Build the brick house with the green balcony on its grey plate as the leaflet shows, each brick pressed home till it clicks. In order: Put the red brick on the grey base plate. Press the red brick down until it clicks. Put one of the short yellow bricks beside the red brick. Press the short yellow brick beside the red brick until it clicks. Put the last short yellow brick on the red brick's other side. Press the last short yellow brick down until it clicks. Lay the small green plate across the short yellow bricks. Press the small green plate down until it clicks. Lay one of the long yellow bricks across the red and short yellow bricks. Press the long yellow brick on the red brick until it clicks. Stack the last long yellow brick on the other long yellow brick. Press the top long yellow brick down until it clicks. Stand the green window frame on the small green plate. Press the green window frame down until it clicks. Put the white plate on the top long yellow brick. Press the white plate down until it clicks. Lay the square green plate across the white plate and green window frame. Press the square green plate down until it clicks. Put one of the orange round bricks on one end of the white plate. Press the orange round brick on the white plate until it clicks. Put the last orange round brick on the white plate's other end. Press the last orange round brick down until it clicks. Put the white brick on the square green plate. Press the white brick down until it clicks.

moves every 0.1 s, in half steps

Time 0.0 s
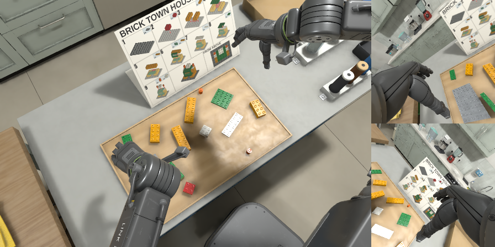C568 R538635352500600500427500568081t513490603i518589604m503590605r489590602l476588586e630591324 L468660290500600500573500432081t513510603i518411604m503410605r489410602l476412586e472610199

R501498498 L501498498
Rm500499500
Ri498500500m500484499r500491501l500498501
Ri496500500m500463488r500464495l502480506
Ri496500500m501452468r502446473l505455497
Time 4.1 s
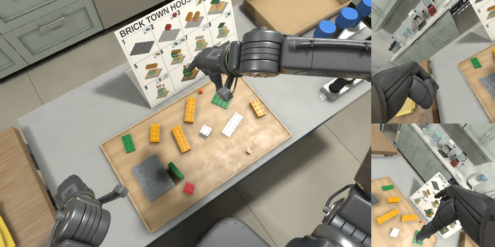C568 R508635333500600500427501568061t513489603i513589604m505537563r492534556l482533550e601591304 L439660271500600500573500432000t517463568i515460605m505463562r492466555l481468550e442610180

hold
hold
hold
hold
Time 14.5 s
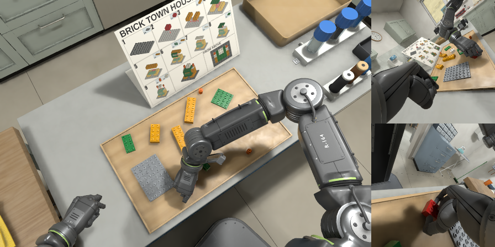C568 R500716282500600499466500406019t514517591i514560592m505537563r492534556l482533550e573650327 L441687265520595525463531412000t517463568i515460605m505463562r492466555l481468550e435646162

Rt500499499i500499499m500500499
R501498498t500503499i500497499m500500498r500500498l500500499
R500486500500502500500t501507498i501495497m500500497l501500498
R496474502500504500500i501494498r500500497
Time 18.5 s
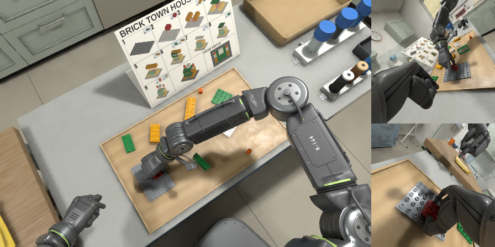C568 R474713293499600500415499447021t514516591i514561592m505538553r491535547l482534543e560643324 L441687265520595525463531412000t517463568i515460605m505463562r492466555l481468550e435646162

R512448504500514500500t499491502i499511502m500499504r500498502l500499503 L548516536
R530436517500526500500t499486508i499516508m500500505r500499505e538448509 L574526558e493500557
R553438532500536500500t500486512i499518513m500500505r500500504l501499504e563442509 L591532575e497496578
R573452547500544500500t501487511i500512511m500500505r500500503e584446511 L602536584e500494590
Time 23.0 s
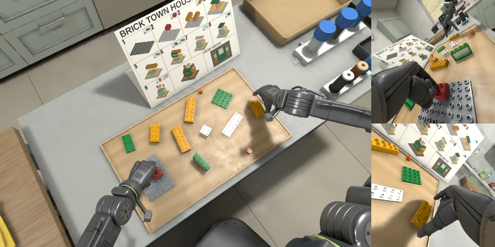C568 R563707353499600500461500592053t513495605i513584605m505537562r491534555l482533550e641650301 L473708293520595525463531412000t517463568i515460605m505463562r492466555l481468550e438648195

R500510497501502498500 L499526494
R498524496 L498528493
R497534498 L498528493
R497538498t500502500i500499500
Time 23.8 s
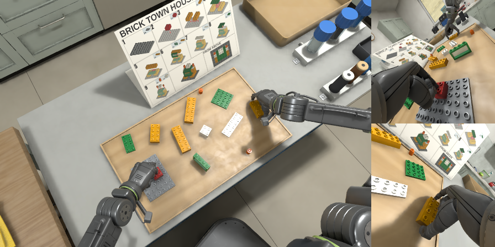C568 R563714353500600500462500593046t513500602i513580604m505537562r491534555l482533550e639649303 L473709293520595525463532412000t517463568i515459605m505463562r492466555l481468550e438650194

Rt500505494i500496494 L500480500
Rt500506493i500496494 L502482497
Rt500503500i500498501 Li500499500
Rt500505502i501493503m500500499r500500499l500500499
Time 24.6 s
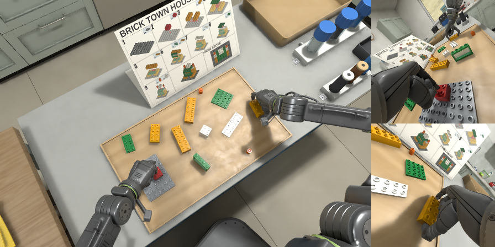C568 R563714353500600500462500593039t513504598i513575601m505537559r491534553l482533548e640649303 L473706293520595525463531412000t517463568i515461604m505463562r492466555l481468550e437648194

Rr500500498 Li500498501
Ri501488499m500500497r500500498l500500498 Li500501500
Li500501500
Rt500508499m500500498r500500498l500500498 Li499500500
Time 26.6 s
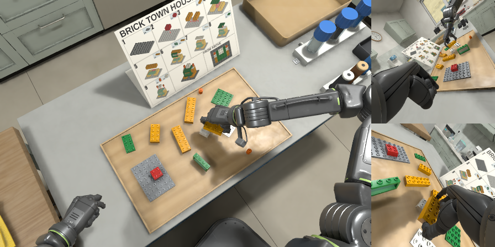C568 R520703329501600500408501539039t513506598i512577600m505538553r492536547l482535543e614641321 L440687265520595525463531412000t517463567i515460604m505463562r492466555l481468550e435647162

R400488440500448503500e401472533
R401488442500448503500e392472527
R401490442499450502500
R401490442500450500500
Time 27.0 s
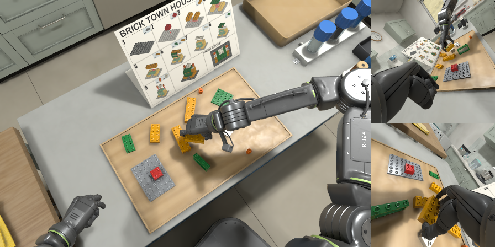C568 R504702320500600500401500511039t513506598i512577600m505538553r492536547l482535543e598636326 L440688265520595525463531412000t517463567i515460604m505463562r492466555l481468550e435647162

R401488442500450500500
R400488440500448503500
R401488442500448503500
R401490442500450503500
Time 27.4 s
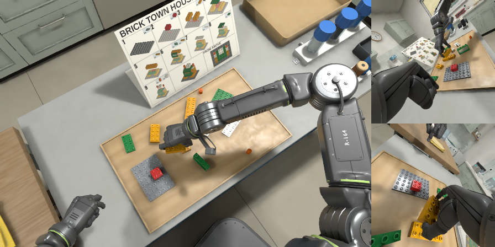C568 R488700311501600500401501483039t513506598i512577600m505538553r492536547l482535543e581634327 L440687265520595525463531412000t517463567i515460604m505463562r492466555l481468550e435647162

R401492442499450502500e387512488
R401494442499450502500
R411506446499452502500
R426524455499458502500
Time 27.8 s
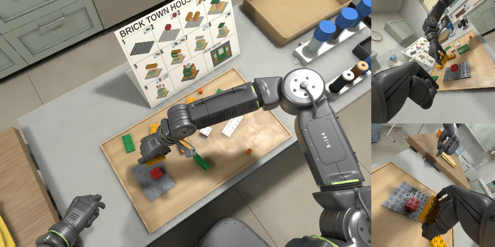C568 R472699302501600500410501457039t513506598i512577600m505538553r492536547l482535543e563637325 L440688265520595525463531412000t517463567i515460604m505463562r492466555l481468550e435646162

R451534469500468503500
R473534482
R490524493
R500516497
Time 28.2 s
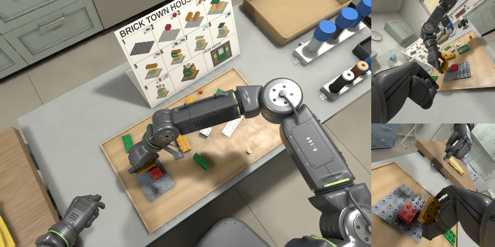C568 R465705298500600500416500445039t513506598i512577600m505538553r492536547l482535543e555643323 L440688265520595525463531412000t517463567i515460604m505463562r492466555l481468550e435646162

hold
R503504500500500500500
R503502500
hold
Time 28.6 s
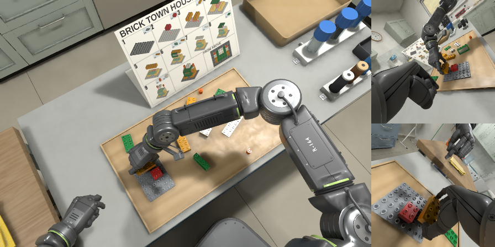C568 R465706298500600500416500445039t513506598i512577600m505538553r492536547l482535543e555644323 L440688265520595525463531412000t517463567i515460604m505463562r492466555l481468550e435646162

R503500500
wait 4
R504500501 L503498502
hold
hold
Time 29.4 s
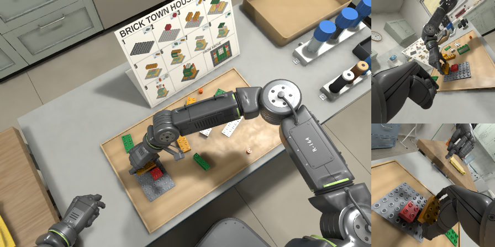C568 R466706298500600500416500445039t513506598i512577600m505538553r492536547l482535543e555644323 L440687265520595525463531412000t517463567i515460604m505463562r492466555l481468550e435646162

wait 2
R507500500503500502500
R510504500505500506500
R511512498
R510522497
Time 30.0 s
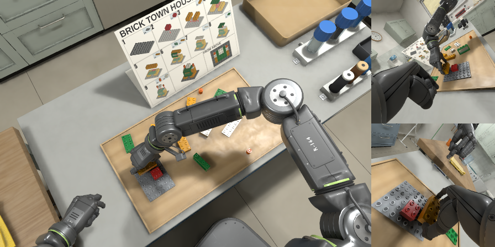C568 R467707298498600502416499445039t513506598i512577600m505538553r492536547l482535543e557644323 L440687265520595525463531412000t517463567i515460604m505463562r492466555l481468550e435646163

R504526498
R504526498e494510498
R502520497
R502514497502500501500
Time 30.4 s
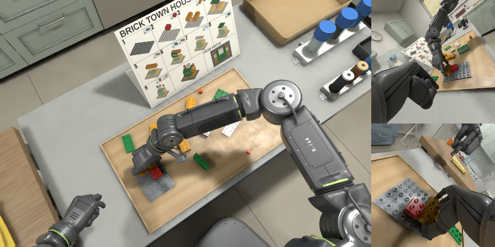C568 R467711298497600502416499445039t513506598i512577600m505538553r492536547l482535543e557645323 L440688265520595525463531412000t517463567i515460604m505463562r492466555l481468550e435647163

R502508497
R504506498
R503506500
hold
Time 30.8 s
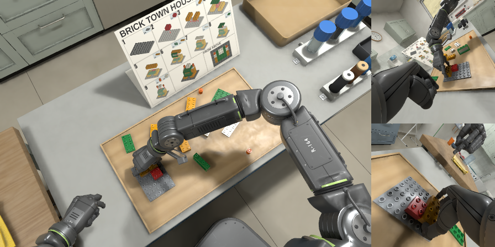C568 R467712298497600503416499445039t513506598i512577600m505538553r492536547l482535543e556646323 L440687265520595525463531412000t517463567i515460604m505463562r492466555l481468550e435647162

hold
L503500500
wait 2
Rt500504500i501494500
R503500500t499500500i500500501
R503498500t500499501i500501501
R503496500t500499502i500501502
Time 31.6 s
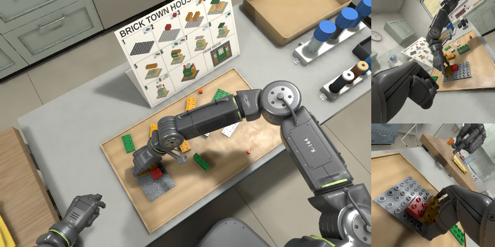C568 R467713298497600503416499445041t513505599i512579601m505538553r492536547l482535543e556646323 L441688265520595525463531412000t517463567i515460604m505463562r492466555l481468550e435647163

R501492498t500498504i500501504
R501488498t503498504i500501504
R503474500500504500500t500499503i500501503
R505460504500510500500t500497502i500501501m500499504r500499503l500498502
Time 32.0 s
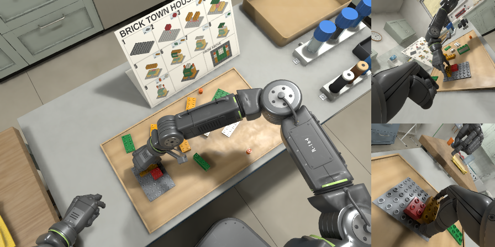C568 R467710298497600503416499446044t514502603i512581605m505538553r492536547l482535543e557645323 L440688265520595525463531412000t517463567i515460604m505463562r492466555l481468550e435647162

R504460511499522502500t499494502i500503500m500500505l500498504
R507468518497536500500t500493501m500500505r500497504l500498505
R507478520497544500500t499495500m500500505r500499505l500500502
R509482524497550500500m500499504l501500501e508452499
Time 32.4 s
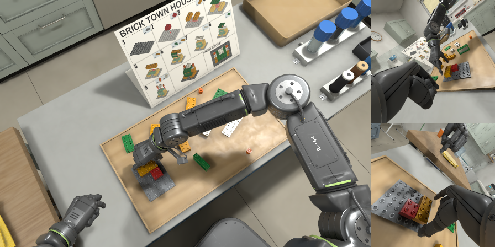C568 R468706301497600502407498462052t513496604i512584605m505537560r492533553l482533547e559640324 L441688265520595525463531412000t517463567i515460604m505463562r492466555l481468550e435647162

R509486524499550502500m500499503l501500501
R508488526499552502500t500499500m500500502r500500502l501499502 L506500502
R508490526499552502500l500500501 L520506520
R508492526497552500500l500500501 L538516543
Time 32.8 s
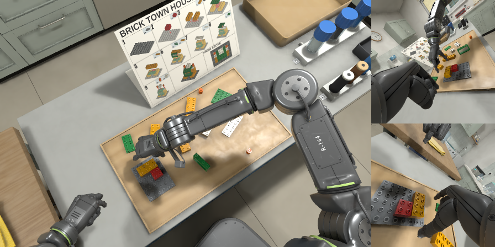C568 R469704305497600502401498489053t512495604i512584605m505537562r492533555l482532549e560633324 L442688267520595525463531412000t517463567i515460604m505463562r492466555l481468550e435647163

R510492527497552500500 L557528570
R508494529497552500500l500500501 L571534588e497508585
R508494529497552500500 L580538597e500506600
R508494529499552502500 L583540599e506504606
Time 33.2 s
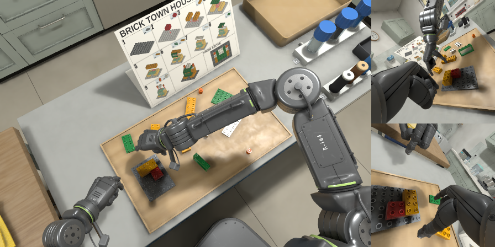C568 R470703309498600501402498518053t513494604i512584605m505537562r492533555l482532549e561632324 L452694280520595525463531412000t517463567i515460604m505463562r492466555l481468550e435649175

R508494529500552500500 L583542599e512506608
R507494528500552500500 L580544597502500501500e518508610
R508494526498550499500 L566546579e519514592
R508494526499550502500 L548546556e519524569
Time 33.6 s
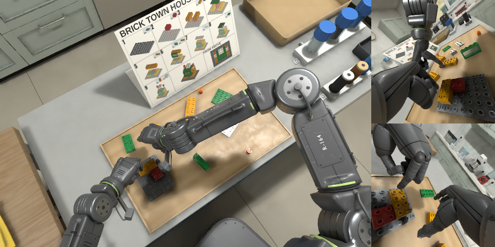C568 R471702314499600501410498544053t513494604i512584605m505537562r492533555l482532549e561633324 L464701295520595524463531412000t517463567i515460604m505463562r492466555l481468550e437649191

R508494526500550500500 L529538532e513522540
R508494526500552500500 L515528514
R508494526500552500500
R508494526500552500500
